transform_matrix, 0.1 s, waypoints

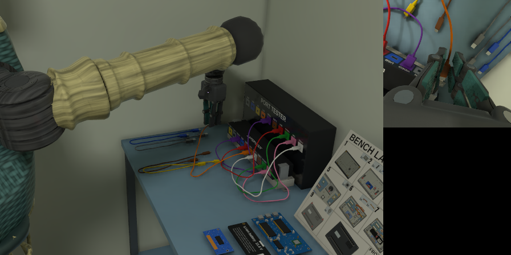R 898 -175 109, 1 0 -100, 34 94 1, 15. Base. Camera -470 -927 862, 76 47 -45, 53 -85 2
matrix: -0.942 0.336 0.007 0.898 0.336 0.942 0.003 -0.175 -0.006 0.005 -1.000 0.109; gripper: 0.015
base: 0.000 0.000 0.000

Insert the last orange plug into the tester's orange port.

matrix: -0.854 0.521 0.000 0.912 0.521 0.854 0.000 -0.254 0.000 0.000 -1.000 0.172; gripper: 0.000
base: 0.001 0.000 0.000
